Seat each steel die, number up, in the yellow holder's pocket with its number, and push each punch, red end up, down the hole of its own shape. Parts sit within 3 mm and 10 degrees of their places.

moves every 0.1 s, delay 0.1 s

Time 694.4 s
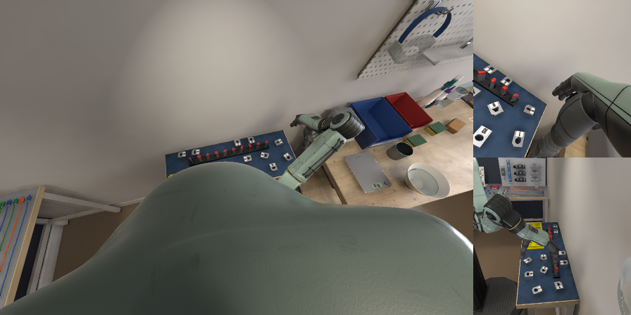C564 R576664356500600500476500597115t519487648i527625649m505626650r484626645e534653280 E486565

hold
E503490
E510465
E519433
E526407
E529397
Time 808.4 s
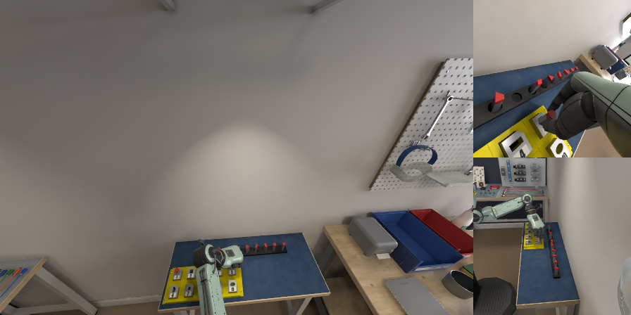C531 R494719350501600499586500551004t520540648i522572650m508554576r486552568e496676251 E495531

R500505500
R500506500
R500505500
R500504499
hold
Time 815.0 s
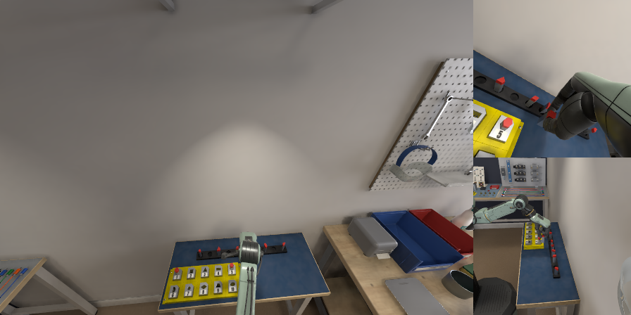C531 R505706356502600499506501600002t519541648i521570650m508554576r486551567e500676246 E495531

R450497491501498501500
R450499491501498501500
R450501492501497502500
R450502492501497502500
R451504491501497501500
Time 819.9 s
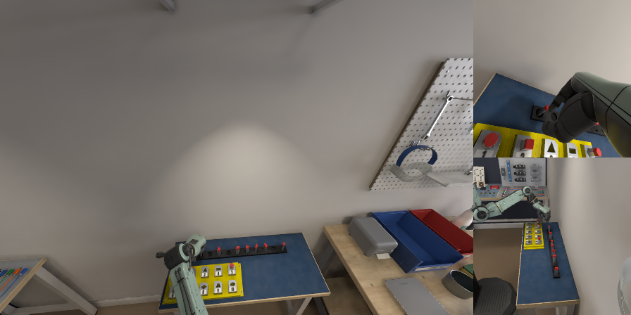C531 R449712361500600500530500595011t519535648i520578650m509552585r486548577e488674260 E495531

R506501515500510499500m499500503
R503502509500506499500
Rm500500503
R501500501
hold
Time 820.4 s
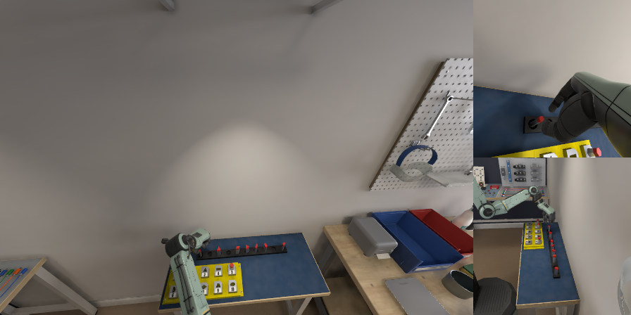C531 R451713367500600500543500590011t520535648i520578650m508552588r486548580e485673265 E495531

hold
R498509501m500501500
R496518501
R497519501
R498516501t500501500i500498500
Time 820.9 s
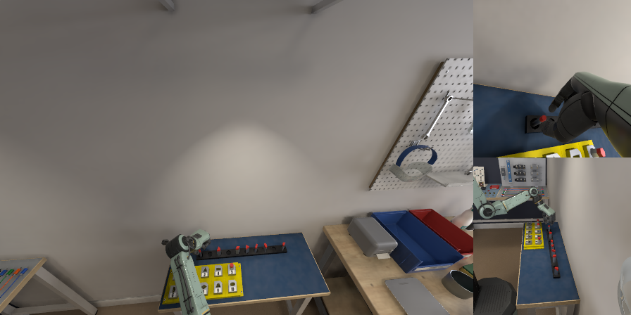C531 R451717368500600500543500590011t520535648i520578650m508552589r486548580e485673265 E495531

R499512500t500504500i501494500
R500509500t500508500
R500505500t500504500i501494500
Rt500503500i501495500
Rt500503500i500496500
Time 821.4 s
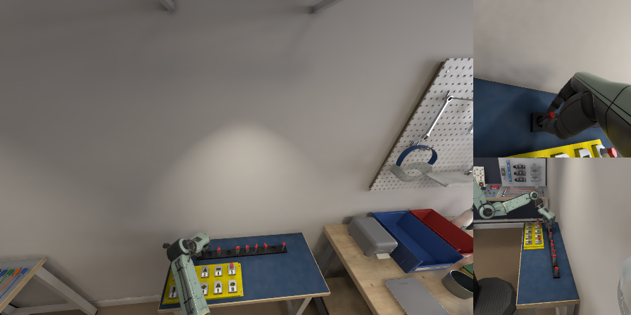C531 R450723368500600500543500590003t520540648i521572650m508553589r486548580e485673265 E495531

hold
Rt499500500
Rt500503499i501494498m500500499r500500499
R500498500t501507498i502490497m500500496r500500496
R500493500t501510497i502489496
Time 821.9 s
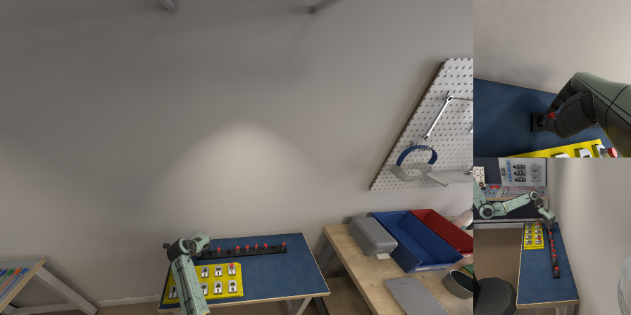C531 R450723368500600500543500590001t519541649i521569651m508553589r486548580e485673265 E495531

R500489498m500500496r500500496
R500485487t501510497m500500496r500500497
R501484473m500500496r500500497
R500484461500501499500m500500496r500501497
R499487453m500500496r500501497
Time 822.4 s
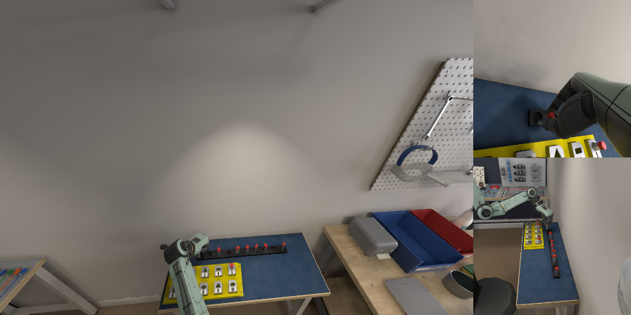C531 R451716360500600500543499590000t520542648i522568650m508553582r486548573e488675257 E495531

R496491450
R493496451m500500497r500501497
R490499456499501500500m500500497r500501497
R489502463
R491503475m500501498r500502498
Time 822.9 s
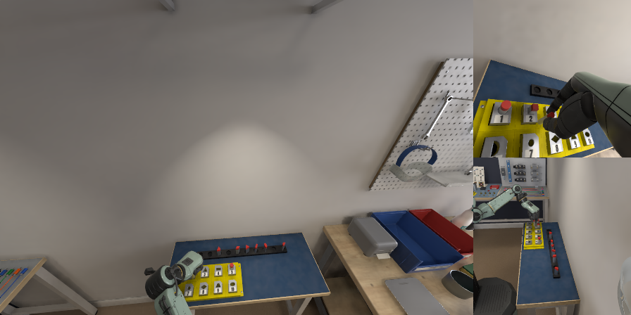C531 R447712334501600501544499590000t520542648i522568650m508553577r486550569e496676244 E495531

R494504485499500501500
R498503493
hold
hold
hold
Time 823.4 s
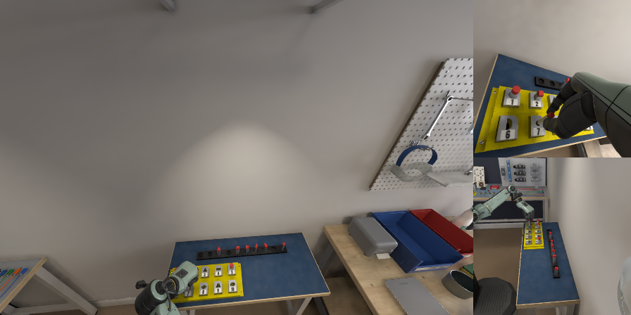C531 R445714328500600501544499590000t520542648i522568650m508554576r486552567e498676243 E495531

hold
R500502500
R500505501500500499500
R500506501
R500505500
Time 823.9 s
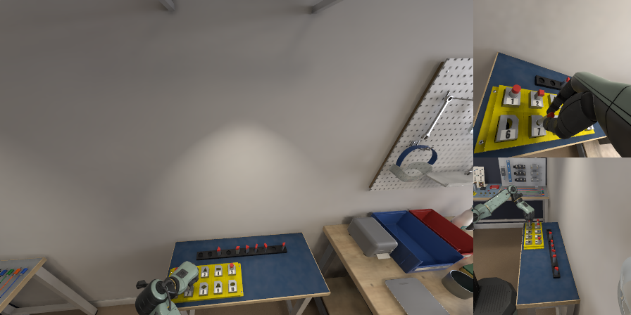C531 R445715329501600500544499590000t520542648i522568650m508554576r486552567e497676243 E495531

R500505499
R500505500
R500505500
R500505500
R500506500
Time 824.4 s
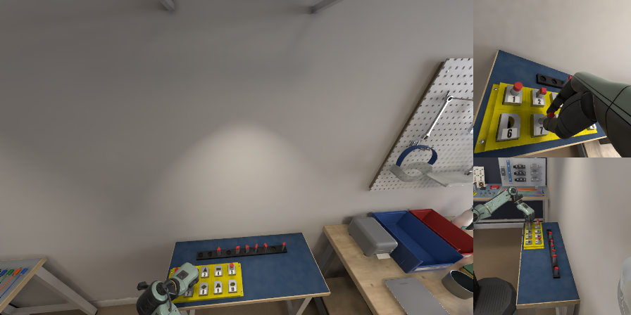C531 R445718329501600500544499590000t520542648i522568650m508554576r486552567e498676243 E495531

R500506500
R500505500
R500505500
R500505500
R500505500
